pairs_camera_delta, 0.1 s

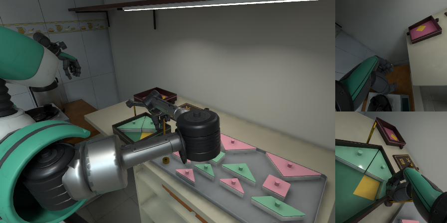R -40 80 910, 6 88 47, 20 -47 86, 4, tips 16 37 124, 25 58 126, 6 54 125, -11 42 57, -22 41 52. L -503 -193 1038, 4 89 46, -39 44 -81, 36, tips 15 -22 125, 21 -72 126, 4 -73 125, -12 -73 122, -27 -75 109. Base. Camera 529, -3 -89 -46

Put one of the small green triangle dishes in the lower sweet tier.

R: position x=+1 y=+3 z=+0 rotation rx=-0.5 ry=-0.5 rz=-0.1 grip=-1 thumb thumb_x=-1 thumb_y=-1 thumb_z=+0 index index_x=+0 index_y=+0 index_z=-1 middle middle_x=+0 middle_y=+1 middle_z=+0 ring ring_x=+0 ring_y=+0 ring_z=+0 little little_x=+1 little_y=-1 little_z=+1 | L: position x=+0 y=+0 z=+0 grip=+1 thumb thumb_x=+0 thumb_y=+0 thumb_z=+0 middle middle_x=+0 middle_y=+0 middle_z=+0 ring ring_x=+0 ring_y=+0 ring_z=+0 little little_x=+0 little_y=+0 little_z=+0 | base forward=+0 left=+0 turn_left=+0.0
